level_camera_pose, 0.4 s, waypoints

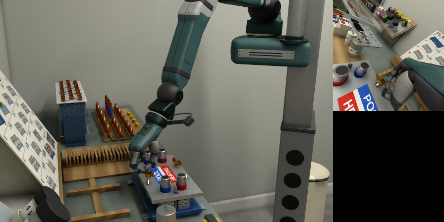R -65 443 911, -2 100 -9, -72 -8 -69, 0, tips 18 37 106, 19 52 108, 7 45 63. Base. Camera 526, 0 28 96, 100 0 0
R484611478498600491428492431000t500500500i500500500m500500500 B500500500

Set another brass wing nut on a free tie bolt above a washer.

R484614478495599488429489431000t501505498i501495498
